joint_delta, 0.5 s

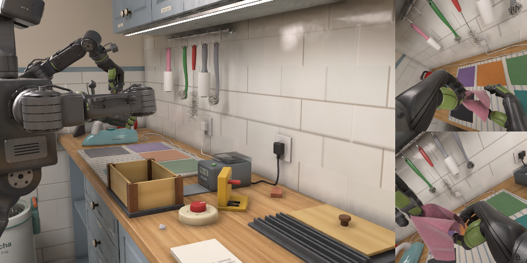R joints 90 -5 -98 101 -163 95 -4, 501 180 196, 63 68 -37, 73 -68 0, 34, tips 15 23 124, 21 71 125, 4 73 125, -12 70 122, -28 72 110. L joints 108 46 -74 107 74 -105 69, 489 213 302, 0 1 -100, -96 -27 0, 0, tips 16 -46 122, 20 -58 126, 4 -55 124, -13 -52 122, -27 -54 109. Torso joints 437. Base. Camera -303 -1184 406, 65 74 -17, 75 -66 -1

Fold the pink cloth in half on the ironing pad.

R500500500500500500500490t500505500i500496499m500496500r500496500l501496500 Lt502481490i499516494m500504498r500500500l500500500 B500500500
